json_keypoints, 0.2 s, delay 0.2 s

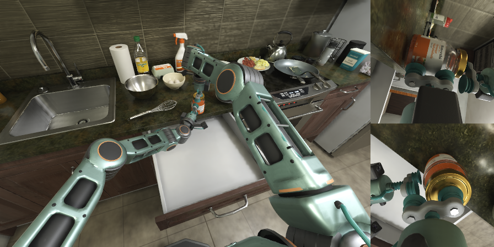R 709 -281 244, 0 0 -100, 81 -58 0, 0. L 693 -262 193, 77 -63 -3, 2 -2 100, 40. Camera 128 -25 705, 67 -21 -71, -30 -95 0
{"right": {"points": [709.6, -281.7, 364.0, 700.9, -275.6, 244.1, 717.2, -287.2, 244.0]}, "left": {"points": [599.9, -185.7, 196.2, 693.5, -262.2, 222.6, 692.0, -261.1, 162.6]}}

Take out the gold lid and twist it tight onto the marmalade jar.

{"right": {"points": [714.1, -277.1, 359.6, 705.8, -268.1, 239.8, 718.5, -283.6, 239.5]}, "left": {"points": [605.5, -189.7, 195.4, 698.5, -265.9, 202.1, 698.1, -265.6, 182.1]}}
